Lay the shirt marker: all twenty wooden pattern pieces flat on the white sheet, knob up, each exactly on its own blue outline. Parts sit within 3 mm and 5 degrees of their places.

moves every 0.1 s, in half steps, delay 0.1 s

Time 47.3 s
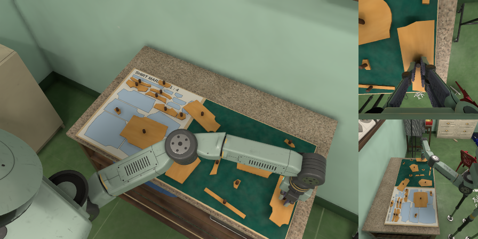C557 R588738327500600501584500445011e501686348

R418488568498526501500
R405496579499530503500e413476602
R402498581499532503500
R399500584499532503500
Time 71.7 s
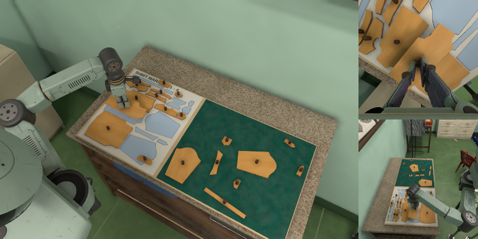C557 R438738429501600500519500402011e363690379

R494508501
R500504500501500502500
hold
hold
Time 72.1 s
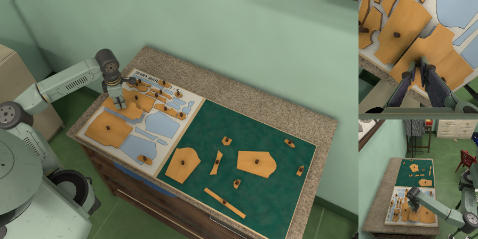C557 R435740429500600500520500402011e362691378

hold
R500510500
R500522500
R498530501
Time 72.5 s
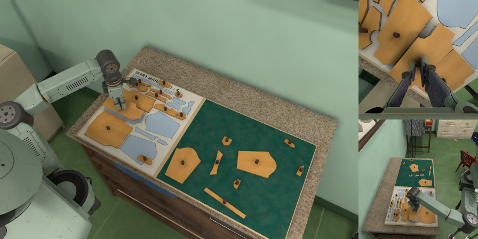C557 R435741429500600500520500402011e362691378

R498530501
R499524498
R500516500
R500510500
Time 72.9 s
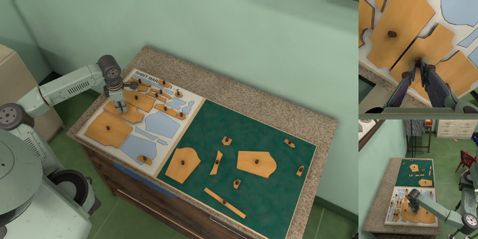C557 R435747429500600500520500402011e361694378

R500504500500502500517
hold
R500502500500500500500
hold
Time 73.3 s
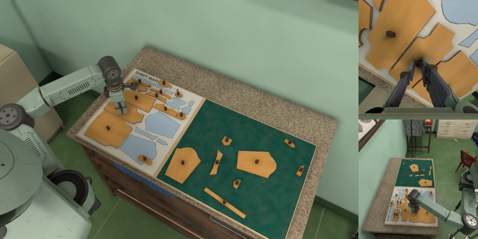C557 R435748429500600500520500402020e361694378

hold
hold
R500498500
R500492500
R502482499
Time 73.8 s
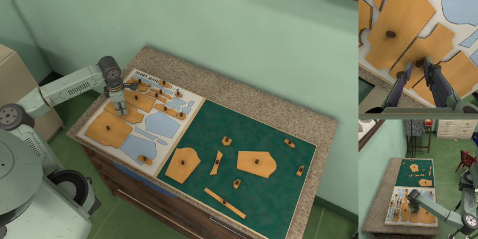C557 R435748429500600500520500402028e361694378

R503472496
R504466491
R513466469500498500500
R526468444
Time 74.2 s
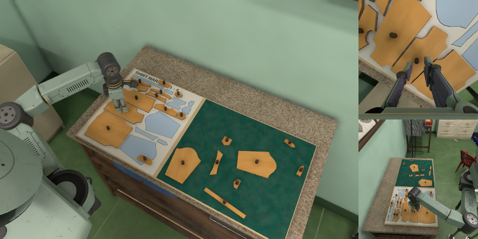C557 R436742427500600500520500402028e361692378

R537478419500498500500
R546490401500496500500
R550496394
R553498391497496499500
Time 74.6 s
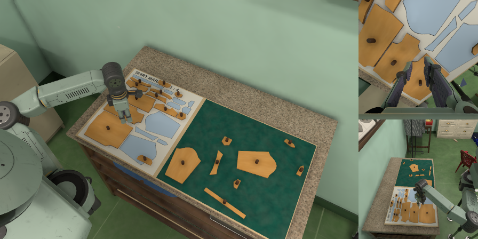C557 R444738409500600501522501403028e361687376

R551502392497496499500
R552504393497496499500
R552508393497496499500
R550510399
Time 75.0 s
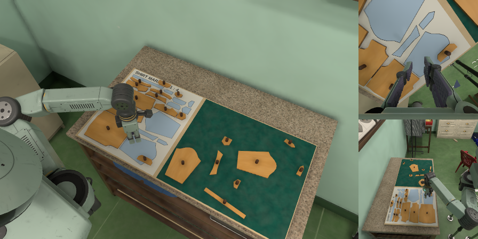C557 R455738385500600501525501403028e364683377

R536512421499498498500
R526514444
R514512470497498499500
R507508487
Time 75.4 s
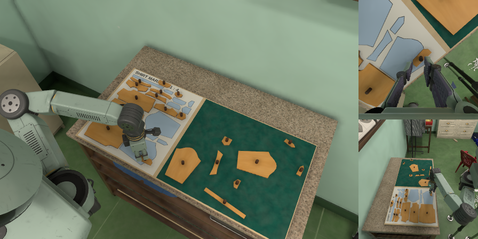C557 R462741370500600501526501404028e372678381

R504504498
hold
hold
hold
R500510500
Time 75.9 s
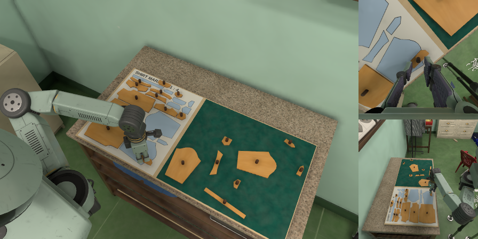C557 R462742369500600500527500404028e373678382

R500520500
R500524500
R500522500
R500516500
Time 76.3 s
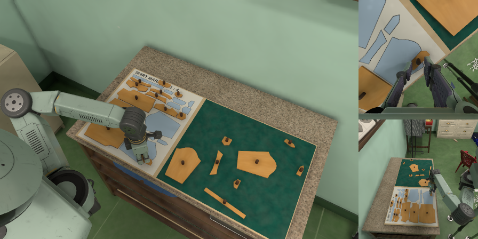C557 R462744369500600500527500404028e373679383

R500510500500500500472
hold
hold
hold
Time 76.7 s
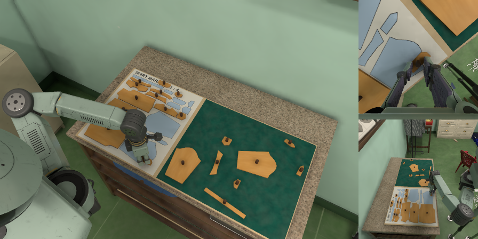C557 R462748369500600500527500404024e373680383

hold
hold
hold
hold
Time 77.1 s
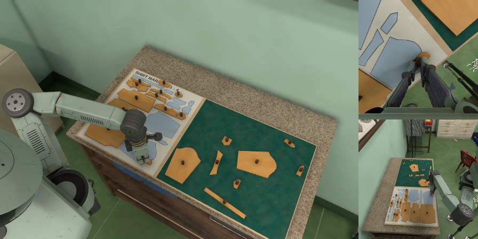C557 R462748369500600500527500404011e373680383

hold
R500492500
R500480500
R501468502
